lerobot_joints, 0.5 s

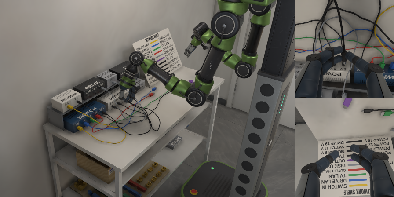R joints -3 -4 128 -42 -97 -94, 498 -277 970, 44 0 -90, -1 100 0, 25, tips 0 -21 146, 12 20 146, -12 21 147. L joints 12 7 109 -31 -97 -117, 510 354 904, 8 -10 -99, 14 99 -9, 5, tips 0 10 144, 12 -12 146, -12 -12 146. Torso joints 642. Base. Camera -380 1452 1764, 49 -71 -51, -81 -58 3
{"right_j1.pos": -2.6, "right_j2.pos": -3.8, "right_j3.pos": 128.4, "right_j4.pos": -41.6, "right_j5.pos": -97.4, "right_j6.pos": -93.9, "right_grip.pos": 20, "right_thumb_x.pos": 0.0, "right_thumb_y.pos": -21.3, "right_thumb_z.pos": 145.6, "right_index_x.pos": 11.5, "right_index_y.pos": 20.5, "right_index_z.pos": 146.5, "right_middle_x.pos": -11.5, "right_middle_y.pos": 20.5, "right_middle_z.pos": 146.7, "left_j1.pos": 12.2, "left_j2.pos": 7.3, "left_j3.pos": 108.7, "left_j4.pos": -30.9, "left_j5.pos": -96.9, "left_j6.pos": -117.2, "left_grip.pos": 4, "left_thumb_x.pos": 0.0, "left_thumb_y.pos": 9.8, "left_thumb_z.pos": 144.0, "left_index_x.pos": 11.5, "left_index_y.pos": -12.4, "left_index_z.pos": 146.1, "left_middle_x.pos": -11.5, "left_middle_y.pos": -12.1, "left_middle_z.pos": 146.4, "t1.pos": 642.0, "forward.pos": 0.0, "left.pos": 0.0, "turn_left.pos": 0.0}

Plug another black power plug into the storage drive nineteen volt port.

{"right_j1.pos": -2.6, "right_j2.pos": -3.9, "right_j3.pos": 128.6, "right_j4.pos": -41.6, "right_j5.pos": -97.4, "right_j6.pos": -93.9, "right_grip.pos": 20, "right_thumb_x.pos": 0.0, "right_thumb_y.pos": -21.0, "right_thumb_z.pos": 145.7, "right_index_x.pos": 11.5, "right_index_y.pos": 20.5, "right_index_z.pos": 146.5, "right_middle_x.pos": -11.5, "right_middle_y.pos": 20.3, "right_middle_z.pos": 146.7, "left_j1.pos": 14.3, "left_j2.pos": 31.6, "left_j3.pos": 76.5, "left_j4.pos": -26.7, "left_j5.pos": -92.5, "left_j6.pos": -115.6, "left_grip.pos": 0, "left_thumb_x.pos": 0.0, "left_thumb_y.pos": -5.8, "left_thumb_z.pos": 136.6, "left_index_x.pos": 11.5, "left_index_y.pos": 1.1, "left_index_z.pos": 140.5, "left_middle_x.pos": -11.5, "left_middle_y.pos": 1.9, "left_middle_z.pos": 140.4, "t1.pos": 642.0, "forward.pos": 0.0, "left.pos": 0.0, "turn_left.pos": 0.0}
